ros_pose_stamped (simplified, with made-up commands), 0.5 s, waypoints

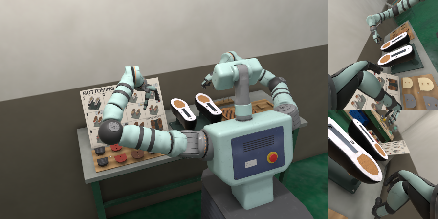R 602 -106 168, 13 -1 -99, 21 98 2, 22, tips 14 15 91, 14 64 92, 5 37 62. L 436 286 249, 0 0 -100, -58 82 0, 81, tips 13 10 103, 18 -89 104, 3 -90 105. Base. Camera -710 601 913, 82 -27 -51, -33 -94 -4
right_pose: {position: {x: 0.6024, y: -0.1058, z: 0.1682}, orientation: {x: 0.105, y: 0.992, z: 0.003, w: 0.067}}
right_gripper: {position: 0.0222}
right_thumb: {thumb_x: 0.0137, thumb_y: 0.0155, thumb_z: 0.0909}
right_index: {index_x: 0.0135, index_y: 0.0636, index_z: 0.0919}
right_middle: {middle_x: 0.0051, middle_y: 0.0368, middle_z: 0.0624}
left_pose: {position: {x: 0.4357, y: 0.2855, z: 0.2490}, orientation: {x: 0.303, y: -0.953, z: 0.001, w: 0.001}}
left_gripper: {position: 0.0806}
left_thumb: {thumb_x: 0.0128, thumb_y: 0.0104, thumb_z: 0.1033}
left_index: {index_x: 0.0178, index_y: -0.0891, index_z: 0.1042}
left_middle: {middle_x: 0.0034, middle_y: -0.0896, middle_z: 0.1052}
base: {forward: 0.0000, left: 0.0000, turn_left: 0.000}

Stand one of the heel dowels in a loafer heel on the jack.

right_pose: {position: {x: 0.6773, y: -0.1809, z: 0.0696}, orientation: {x: 0.229, y: 0.973, z: 0.001, w: 0.003}}
right_gripper: {position: 0.0105}
right_thumb: {thumb_x: 0.0144, thumb_y: 0.0230, thumb_z: 0.0904}
right_index: {index_x: 0.0147, index_y: 0.0530, index_z: 0.0912}
right_middle: {middle_x: 0.0051, middle_y: 0.0363, middle_z: 0.0628}
left_pose: {position: {x: 0.4354, y: 0.2858, z: 0.2490}, orientation: {x: 0.303, y: -0.953, z: 0.001, w: 0.001}}
left_thumb: {thumb_x: 0.0127, thumb_y: 0.0103, thumb_z: 0.1033}
left_index: {index_x: 0.0178, index_y: -0.0891, index_z: 0.1043}
left_middle: {middle_x: 0.0034, middle_y: -0.0895, middle_z: 0.1052}
base: {forward: 0.0000, left: 0.0001, turn_left: 0.000}
